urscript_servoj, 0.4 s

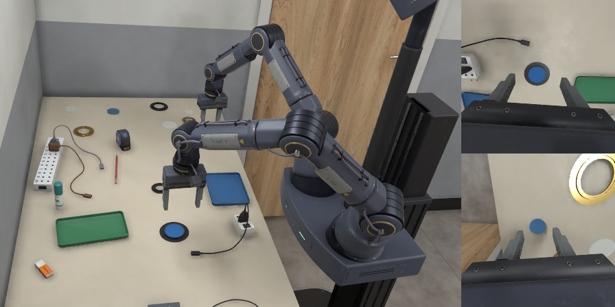R joints 53 36 -16 79 1 48 21, 280 -653 47, -1 0 -100, 100 7 -1, 51. L joints -23 55 10 71 -28 67 -47, 528 -34 157, 0 0 -100, 100 0 0, 80. Torso joints 510. Base. Camera 805 1022 1058, -30 -78 -55, -95 27 13
servoj([0.9208, 0.6294, -0.2743, 1.3849, 0.0088, 0.8304, 0.3746]) # right
rq_move(137) # right
servoj([-0.4040, 0.9607, 0.1715, 1.2360, -0.4835, 1.1770, -0.8154]) # left
rq_move(70) # left
set_torso([0.510])
set_base([0.000, 0.000, 0.0000])

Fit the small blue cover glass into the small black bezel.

servoj([0.9177, 0.6387, -0.2863, 1.3887, 0.0293, 0.8111, 0.4295]) # right
